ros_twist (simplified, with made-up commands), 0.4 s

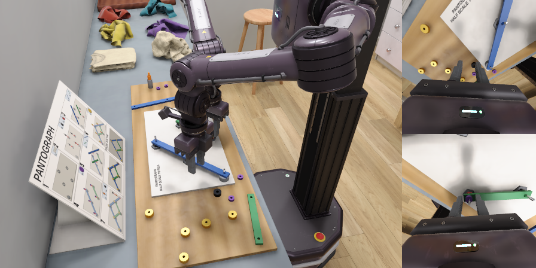R 372 60 835, 0 0 -100, 72 -69 0, 31. L 458 281 905, 0 0 -100, -71 -70 0, 30. Base. Camera 540 924 1541, -12 -77 -63, -98 18 -3

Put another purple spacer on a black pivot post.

right_twist: {linear: {x: 0.003, y: -0.006, z: 0.046}, angular: {x: 0.00, y: 0.00, z: 0.00}}
right_gripper: {position: 0.031}
left_twist: {linear: {x: -0.037, y: -0.007, z: 0.003}, angular: {x: 0.00, y: 0.00, z: 0.17}}
left_gripper: {position: 0.030}
cmd_vel: {linear: {x: 0.000, y: 0.000}, angular: {z: 0.000}}
